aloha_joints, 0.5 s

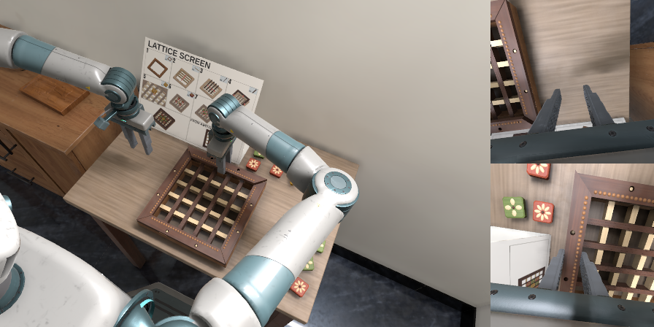R joints 80 22 -88 96 -100 90 -15, 600 -53 56, -1 0 -100, -100 1 1, 31. L joints 101 42 -111 119 -90 75 76, 520 200 98, 0 0 -100, 0 100 0, 45. Torso joints 703. Base. Camera 98 -303 940, 51 18 -84, 41 -91 5
[1.758, 0.738, -1.931, 2.086, -1.567, 1.300, 1.318, 0.35, 1.389, 0.381, -1.528, 1.679, -1.740, 1.563, -0.265, 0.24, 0.703, 0.000, 0.000, 0.000]

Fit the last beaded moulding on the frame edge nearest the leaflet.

[1.758, 0.738, -1.931, 2.085, -1.567, 1.300, 1.318, 0.35, 1.372, 0.381, -1.537, 1.675, -1.758, 1.549, -0.267, 0.17, 0.703, 0.000, 0.000, 0.000]
